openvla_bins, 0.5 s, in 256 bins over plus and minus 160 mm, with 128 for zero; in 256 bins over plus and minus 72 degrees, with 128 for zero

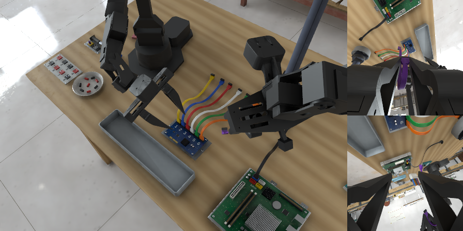R 4 8 697, 72 64 28, 65 -76 5, 46. L 140 19 527, -16 26 95, -95 21 -22, 13. Camera 767, -11 -55 -83

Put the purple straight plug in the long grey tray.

165 154 131 92 126 133 178 105 133 134 148 107 90 32
